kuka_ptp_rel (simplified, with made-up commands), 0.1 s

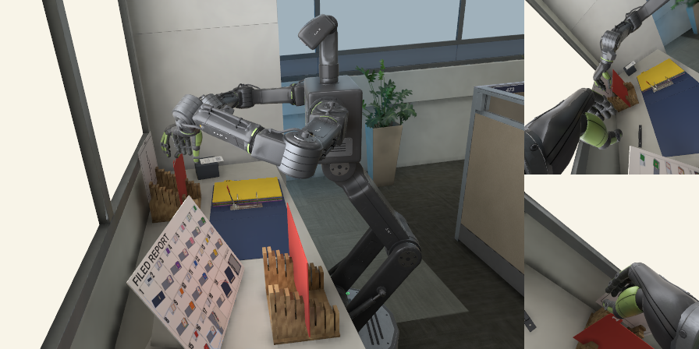R joints 86 20 -82 97 39 -71 66, 584 26 312, 28 8 -96, 92 25 29, 11, tips 15 34 125, 21 60 126, 4 60 125, -13 61 122, -27 63 109. L joints 96 75 -78 100 130 -70 -45, 442 274 392, 9 -23 -97, -34 91 -25, 29, tips 15 -25 124, 21 -69 125, 4 -69 125, -12 -70 122, -27 -72 109. Torso joints 442. Base. Camera 163 1379 775, 7 -92 -38, -100 -5 -7

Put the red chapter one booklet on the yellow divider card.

R: PTP_REL {A1 0.04, A2 -0.09, A3 -0.02, A4 0.06, A5 -0.03, A6 -0.13, A7 0.08}
R: GRIP(11.4)
L: PTP_REL {A1 -0.02, A2 0.16, A3 0.02, A4 0.05, A5 0.09, A6 -0.03, A7 -0.10}
L: GRIP(28.9)
SET_base({forward -1.2, left 1.8, turn_left 0.01})
